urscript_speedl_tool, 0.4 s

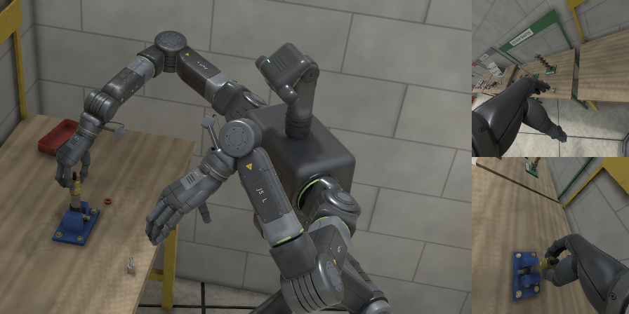R -321 1220 1534, 0 100 0, -67 0 -74, 22, tips 15 28 124, 24 64 125, 6 66 125, -10 42 56, -22 42 51. L -22 923 1052, 0 100 1, 90 0 43, 96, tips 15 12 123, 21 -106 124, 4 -106 125, -13 -107 122, -28 -104 102. Base. Camera 1381, 6 58 81, 100 -10 0

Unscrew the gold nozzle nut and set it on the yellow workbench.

speedl(in_tool([0.002, -0.001, 0.002, 0.01, -0.01, 0.51]), a=5) # right
rq_move(203) # right
set_thumb([0.004, -0.032, 0.008]) # right
set_index([0.003, 0.020, 0.005]) # right
set_middle([0.001, 0.014, 0.006]) # right
set_ring([0.000, 0.000, 0.000]) # right
set_little([0.000, 0.000, 0.000]) # right
speedl(in_tool([0.000, 0.000, 0.000, 0.00, 0.00, 0.00]), a=5) # left
rq_move(0) # left
set_thumb([0.000, 0.000, 0.000]) # left
set_index([0.000, 0.000, 0.000]) # left
set_middle([0.000, 0.000, 0.000]) # left
set_ring([0.000, 0.000, 0.000]) # left
set_little([0.000, 0.000, 0.000]) # left
set_base([0.000, 0.000, 0.000])
